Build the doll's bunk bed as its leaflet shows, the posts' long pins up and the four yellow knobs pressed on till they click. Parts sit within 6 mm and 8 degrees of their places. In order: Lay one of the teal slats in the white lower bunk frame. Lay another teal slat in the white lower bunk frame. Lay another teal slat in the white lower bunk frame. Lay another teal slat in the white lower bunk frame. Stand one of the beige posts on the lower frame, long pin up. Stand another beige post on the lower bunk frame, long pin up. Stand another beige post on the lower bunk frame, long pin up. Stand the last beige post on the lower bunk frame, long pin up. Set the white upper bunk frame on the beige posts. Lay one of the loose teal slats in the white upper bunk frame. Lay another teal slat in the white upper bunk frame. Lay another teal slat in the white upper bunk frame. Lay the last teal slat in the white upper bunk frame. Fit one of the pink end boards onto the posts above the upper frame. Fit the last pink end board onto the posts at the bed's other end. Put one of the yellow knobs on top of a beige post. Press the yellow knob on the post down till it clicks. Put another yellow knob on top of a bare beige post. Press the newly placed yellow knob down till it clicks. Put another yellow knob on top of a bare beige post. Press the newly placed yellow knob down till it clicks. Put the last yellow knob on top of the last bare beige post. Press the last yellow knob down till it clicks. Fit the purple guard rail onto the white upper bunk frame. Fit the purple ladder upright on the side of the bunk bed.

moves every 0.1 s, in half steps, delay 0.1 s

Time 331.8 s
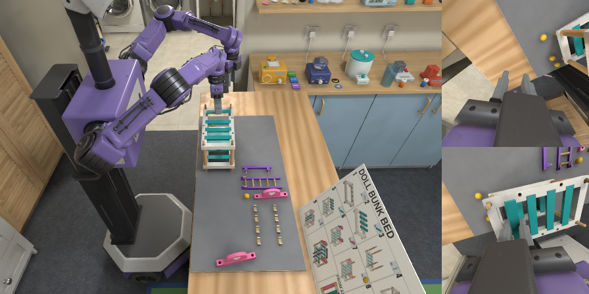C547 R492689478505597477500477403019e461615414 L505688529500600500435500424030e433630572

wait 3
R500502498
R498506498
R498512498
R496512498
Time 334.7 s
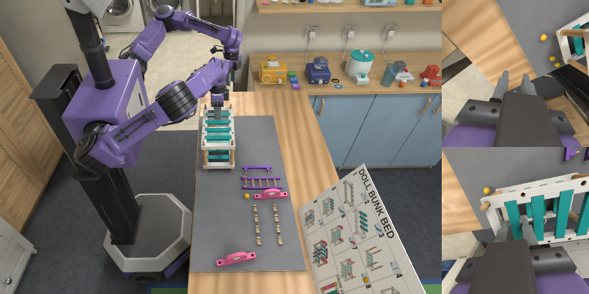C547 R491694478500600500501500400029e466616400 L505688529500600500435500424030e433630572

hold
R500488500
R502472496
R512450482
R525436461
R546442431500498500500e498484440
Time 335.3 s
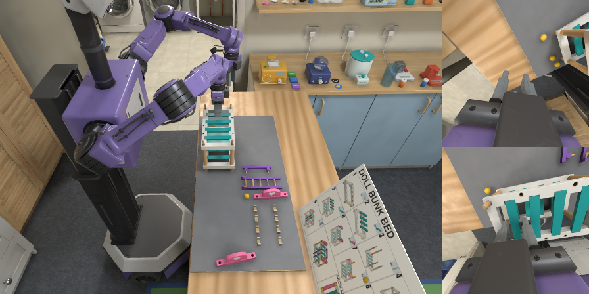C547 R493688476500600500501500400029e465613398 L505688530500600500435500424030e433630572

R563458402500498500495e504494422
R575480384498496500500e510506412
R581492376e510512412
R583498374e508516414
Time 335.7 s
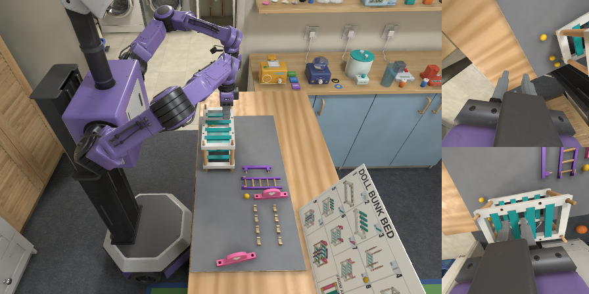C547 R503683460500600500503500400024e466613386 L505688529500600500435500424030e433630572

R583500374498498500500e504518418
R583500374500498500500e502520424
R583500372e500524430
R581500374500498500500e500526436
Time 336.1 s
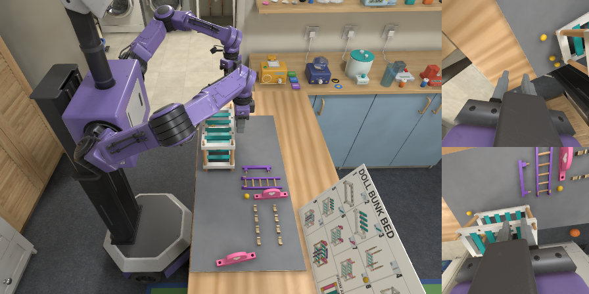C547 R516682440500600500504500400024e467616373 L505688529500600500435500424030e433630572

R581500374498498500500e500528442
R581500374e501528450
R581502374498496500500e503530458
R581514376e505534466
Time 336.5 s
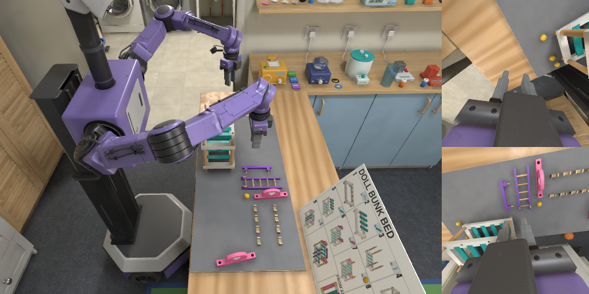C547 R529682420500600500505500400024e467620364 L505688529500600500435500424030e433630572

R577530382e509542472
R565564398500498498500
R552594421500498498500
R533616449500496498500
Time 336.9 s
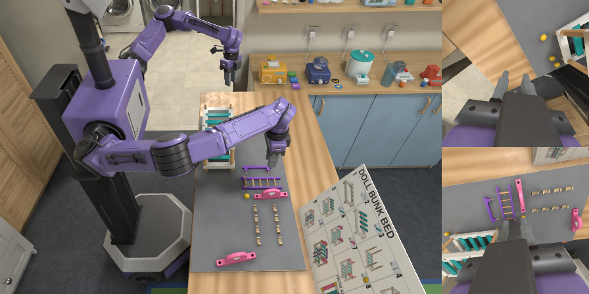C547 R540690403500600500507500400024e469628360 L505688529500600500435500424030e433630572

R517622474e516558492
R506610492
R500594500
R500568500
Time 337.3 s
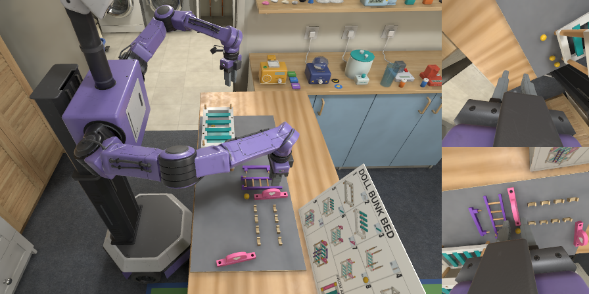C547 R542708400500600500508500400024e471636359 L505688529500600500435500424030e433630572

R498546500
R500526500
hold
hold
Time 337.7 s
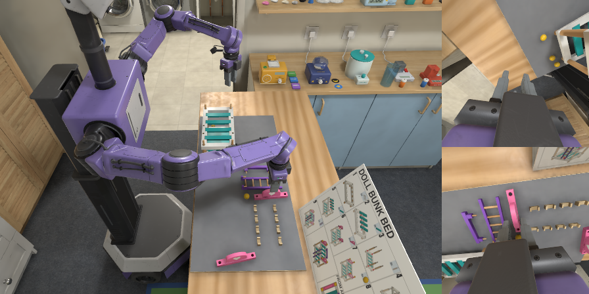C547 R542714400500600500508500400024e471638359 L505688529500600500435500424030e433630572

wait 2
R498506502500498500500
R498516504
R498528504
R498536504
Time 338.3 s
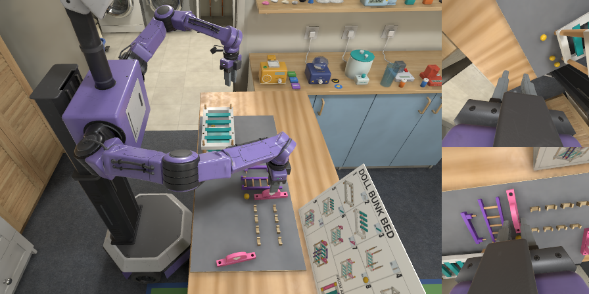C547 R542715400500600500509500400024e472639360 L505688529500600500435500424030e433630572

R500538502
R500536500
R500530500e506522502
R500522498
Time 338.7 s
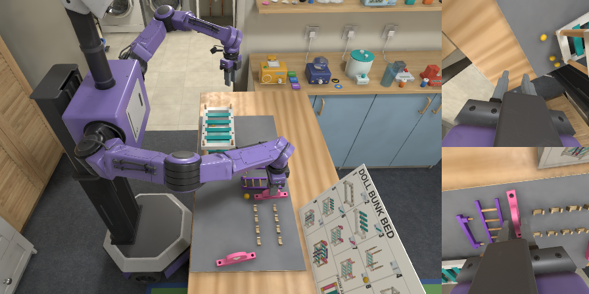C547 R542721401500600500509500400024e473642361 L505688529500600500435500424030e433630572

hold
hold
hold
R498500502500500500476
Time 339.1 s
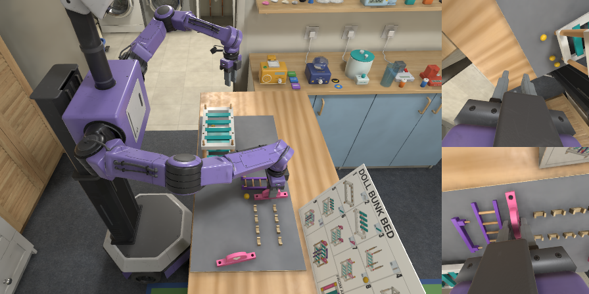C547 R542723400500600500509500400024e473643360 L505688529500600500435500424030e433630572

hold
hold
R500500500
hold
hold
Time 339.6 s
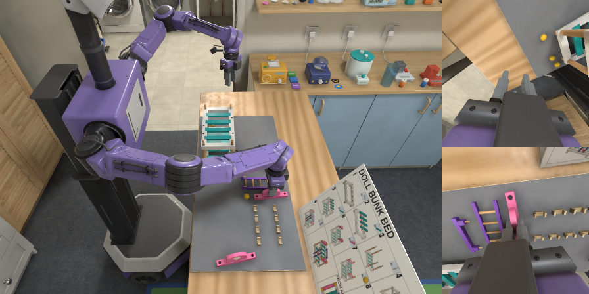C547 R542723401500600500509500400011e473643360 L505688529500600500435500424030e433630572

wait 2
R500488500
R498474500
R488448508
R472426517
R451408533500502500500
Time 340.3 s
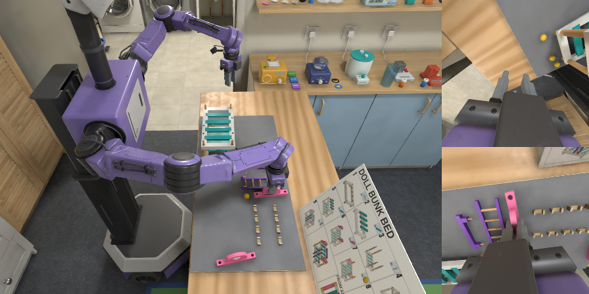C547 R541717402501600500509500400011e472639359 L506688529500600500435500424030e433630572

R431402546500504502500e473434479
R415402554e469434479
R406406561500504502500e468436483
R402408563500504502500e468434491
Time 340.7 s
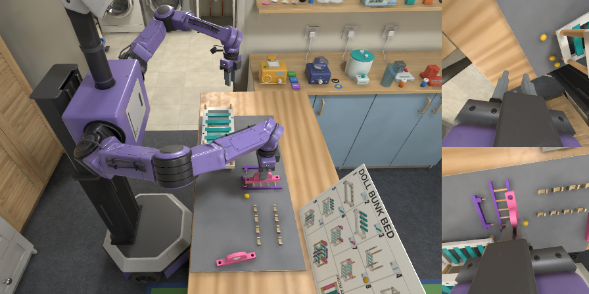C547 R529702409501600500507500400011e467629356 L505688529500600500435500424030e433630572

R402410565498504502500e468434499
R402410565498504502500e468436503
R402410565500504502500
R402412565500504502500
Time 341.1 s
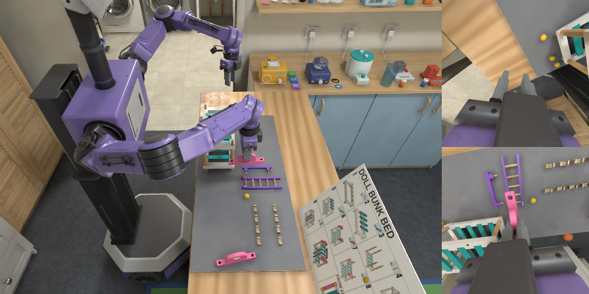C547 R514688419501600500505500400011e462618355 L505688529500600500435500424030e433630572

R402412565500504502500
R404420563500504502500e466442519
R410434558500504502500e470452519
R425468548500504502500
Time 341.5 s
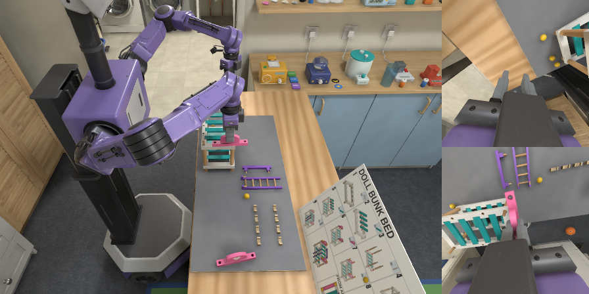C547 R499675429501600500503500400011e456609358 L505688529500600500435500424030e433630572

R445500533
R468522519
R486526510
hold
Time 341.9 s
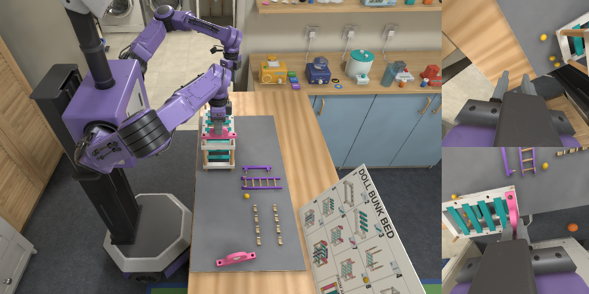C547 R493676433500600500502500400011e455607360 L505688529500600500435500424030e433630572

R498510502
hold
hold
hold
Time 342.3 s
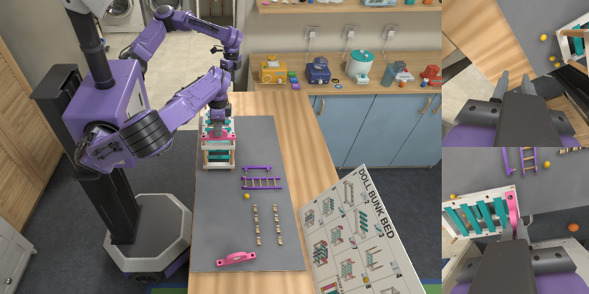C547 R492677434500600500502500400011e456607360 L505688529500600500435500424030e433630572

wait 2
R500500498500502500500
R498504498
R498508496
R498512498
R500512498
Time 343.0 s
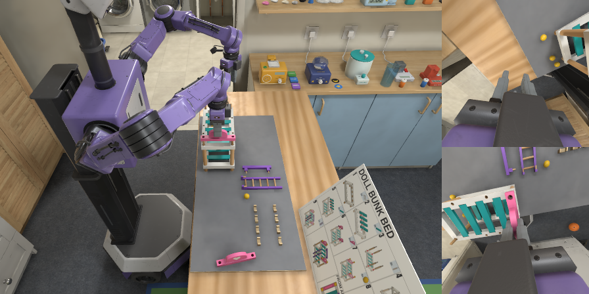C547 R492678433500600500501500400011e456607360 L505688529500600500435500424030e433630572

R500514500
R500514500
R500516500
R500516500
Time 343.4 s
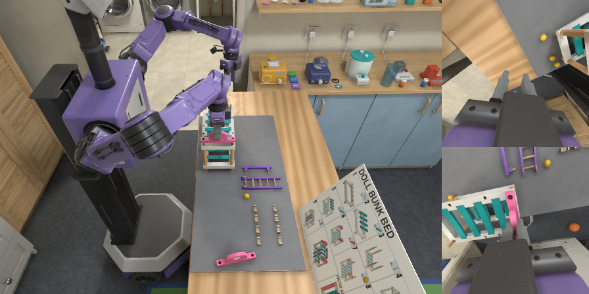C547 R492681433500600500501500400011e456608360 L505688529500600500435500424030e433630572

R500516500e508510498
R500514500
R500514500
R498514500
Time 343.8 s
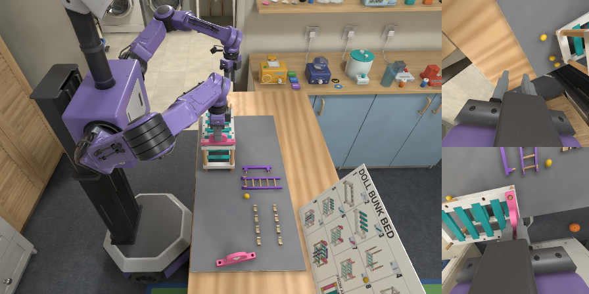C547 R492683433500600500501500400011e457609360 L505688529500600500435500424030e433630572

R498516500
R500512498
R500508498
hold
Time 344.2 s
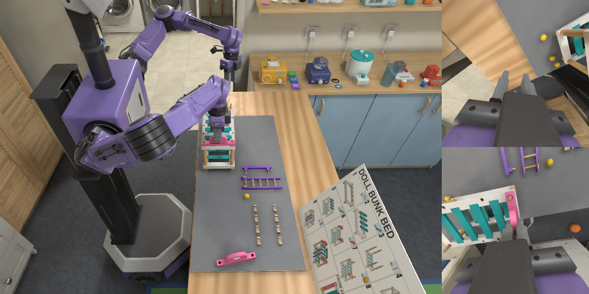C547 R492685433500600500501500400011e458610359 L505688529500600500435500424030e433630572

hold
R502500500500500500500
hold
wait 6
R500500500500500500510
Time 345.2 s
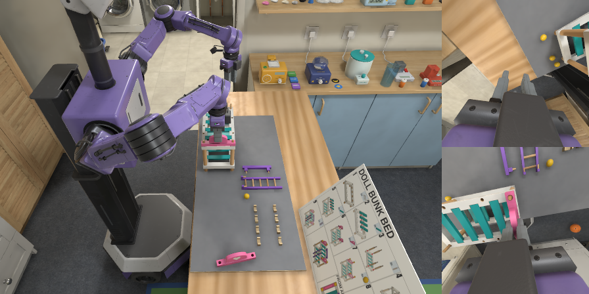C547 R492685433500600500501500400011e458610359 L505688529500600500435500424030e433630572

hold
hold
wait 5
R498490500
R498478498500500500503
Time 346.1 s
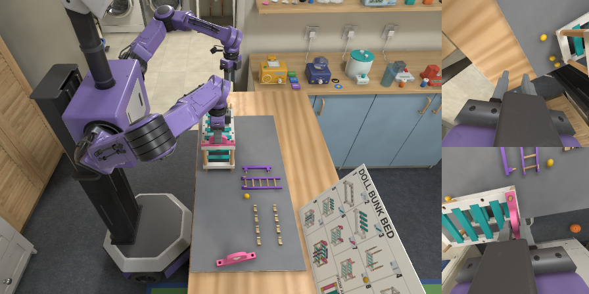C547 R492685433500600500501500400021e458610360 L505688529500600500435500424030e433630572

R500452496
R502434486500498500500
R507442452500496500500e471494463
R514466414500494500500e468514433
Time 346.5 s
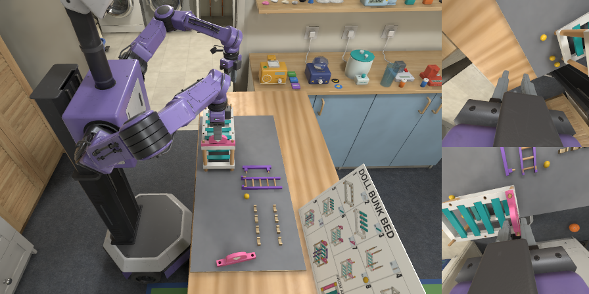C547 R493676431500600500502500400024e454607358 L505688529500600500435500424030e433630572

R519502381500492502500e468536409
R520526367500492502500e465548403
R520542363498492502500e463556405
R520548365498492500500
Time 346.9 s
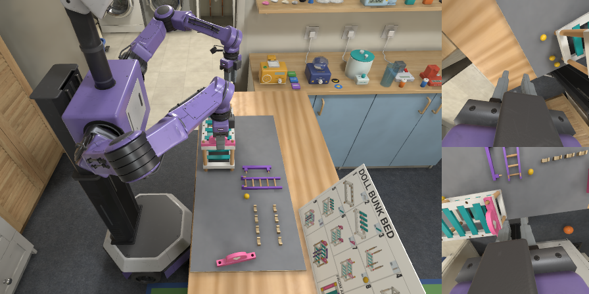C547 R496678413500600501506501400024e449613343 L505688529500600500435500424030e433630572

R520550365498492500500
R520552365498492500500
R520552363498492500500e452570427
R520552363498492500500
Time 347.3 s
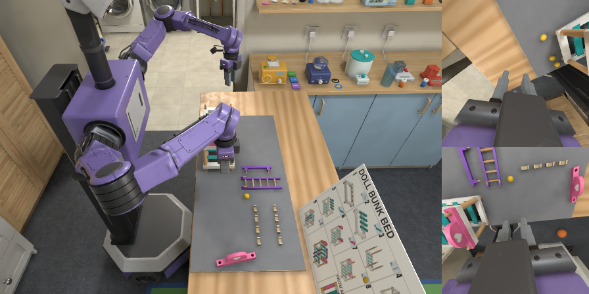C547 R499685392500600501510501401024e442623331 L505688529500600500435500424030e433630572

R520552363498492500500
R520552363498492500500
R520550363498492500500
R520552363498492500500
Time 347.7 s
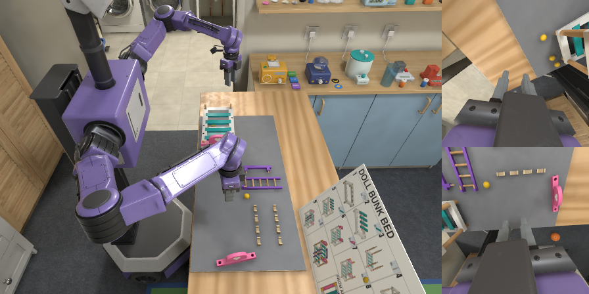C547 R502693371500600501515501401024e434633322 L505688529500600500435500424030e433630572

R520552363498492500500
R518556367498492500500
R517560378498492500500
R515562394498492500500
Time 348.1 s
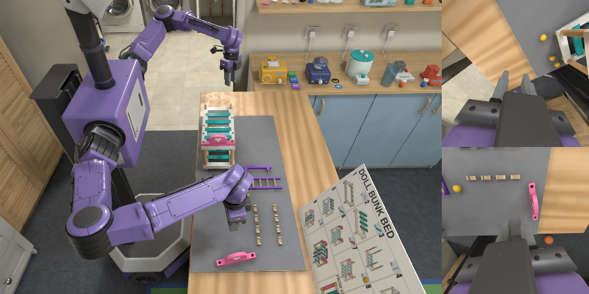C547 R505701350500600500519501402024e428640318 L505688529500600500435500424030e433630572

R512564422e490528492
R509564448498496500500e498524496
R503554472
R502540488500498498500
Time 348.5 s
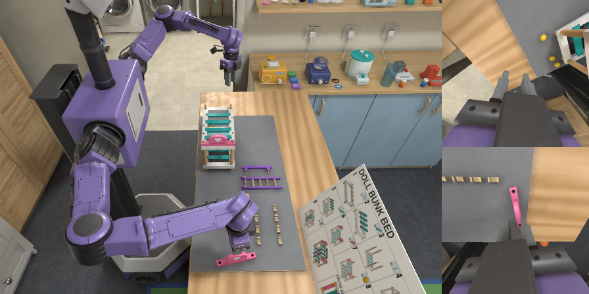C547 R507711340499600500522500402024e427644317 L505688529500600500435500424030e433630572

hold
hold
R500504500
hold
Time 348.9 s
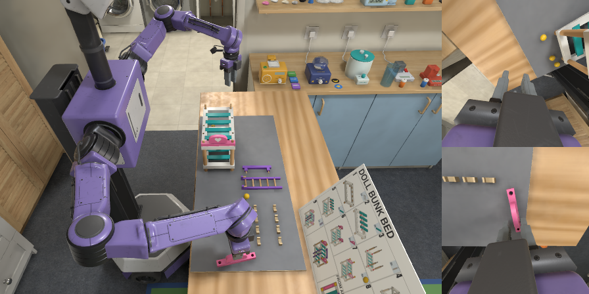C547 R507714339500600500522500403024e427645317 L505688529500600500435500424030e433630572

hold
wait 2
R500506500
R502516502
R502528502
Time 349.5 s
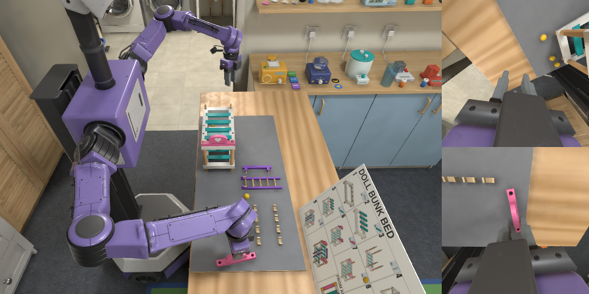C547 R507714339500600500522500403024e427645317 L505688529500600500435500424030e433630572

R502536502
R500538500
R500536500
R500528500
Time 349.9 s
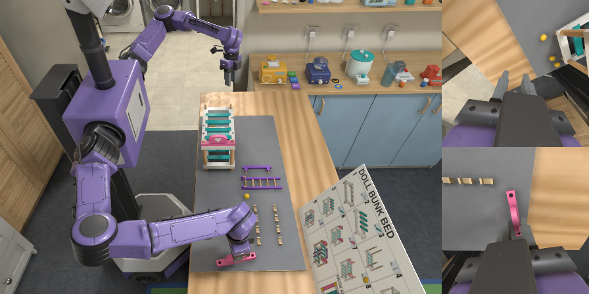C547 R507720339500600500522500403024e429645318 L505688529500600500435500424030e433630572

R500522500
hold
hold
R500502500
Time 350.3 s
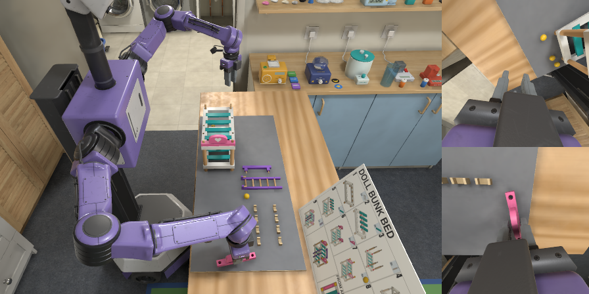C547 R507723339500600500522500403024e429646318 L505688529500600500435500424030e433630572

R500500500500500500476
hold
hold
hold
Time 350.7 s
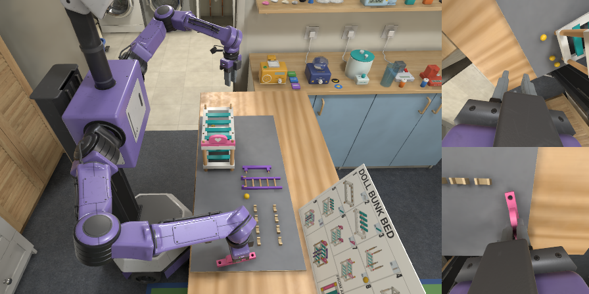C547 R508723339500600500522500403011e429646318 L505688529500600500435500424030e433630572

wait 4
R500488500
R500472500
R500442500500502500500
R500414502
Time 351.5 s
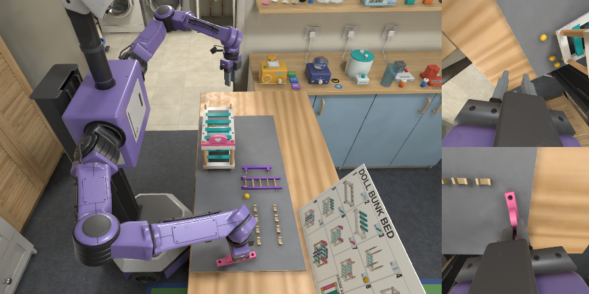C547 R508720339500600500522500402011e429645318 L505688529500600500435500424030e433630572

R500386502500504500500
R498368502
R498358500500504502500
R498354500500504502500e502468506
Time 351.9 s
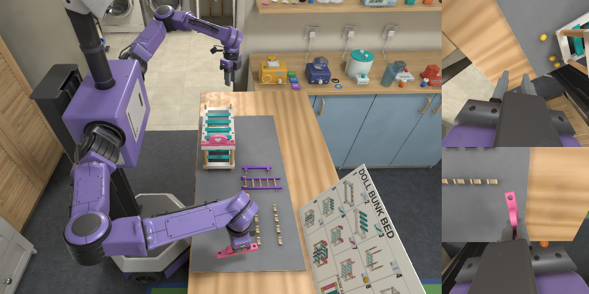C547 R507701340501600500520500402011e426642317 L505688529500600500435500424030e433630572

R500352506498504502500e508462510
R498354516498504502500
R495368544500506502500
R492386574500506502500
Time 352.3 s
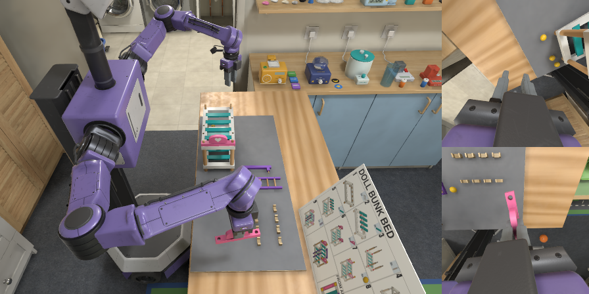C547 R507679342500600500518500402011e427636319 L505688529500600500435500424030e433630572

R489420606500506500500
R487450626
R486478640500504500500e533454531
R484492644502504500500e537456535
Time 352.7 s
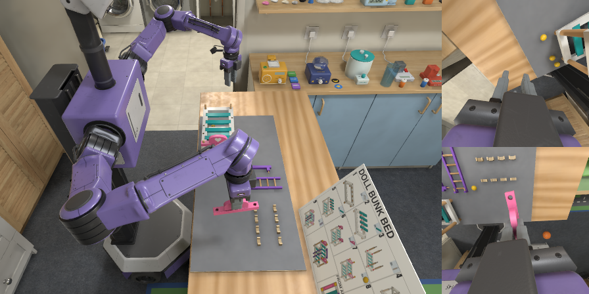C547 R506668359500600499515499401011e431627323 L505688529500600500435500424030e433630572

R484500646502506502500e543458541
R482500649e545454547
R484500648502504500500e547452555
R482500651502504500500e550450563
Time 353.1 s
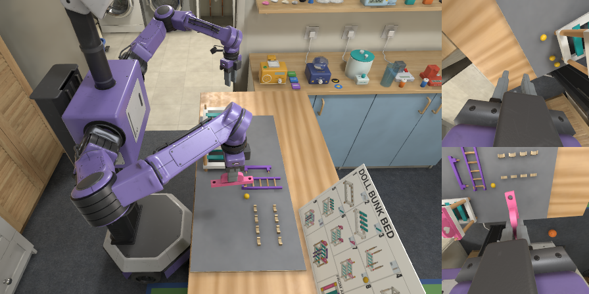C547 R503668382500600499513499401011e438619330 L505688529500600500435500424030e433630572

R484502650502504500500e552452571
R484502648502504500500e552454577
R484502648502504500500e552456585
R484502648502504500500e550460591
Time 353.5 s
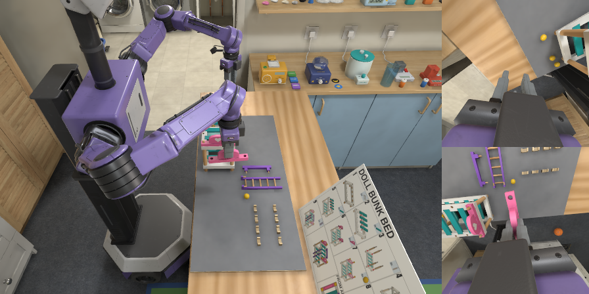C547 R501668405499600499510499401011e446612342 L505688529500600500435500424030e433630572

R484500650502504500500e549462599
R484502650502504500500e545468605
R484500650502504498500e541472609
R484502650502504498500e537478613
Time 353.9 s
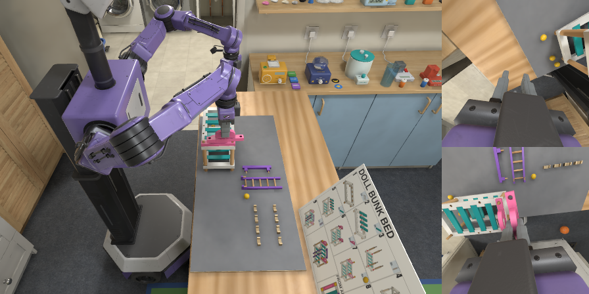C547 R498668428499600499508499400011e453606358 L505688529500600500435500424030e433630572

R484500650502504498500e533484619
R484502648502504500500e527490623
R484500650502504500500e521496625
R484500650502504500500e517504628
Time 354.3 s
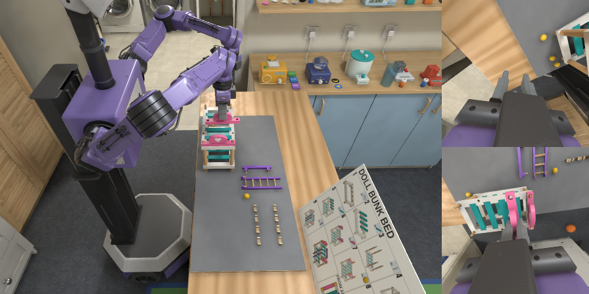C547 R496668451500600499506499400011e458603378 L505688529500600500435500424030e433630572

R484502650502504500500e512510632
R484504648502504500500e506520632
R484512640502506498500e499526626
R485520626
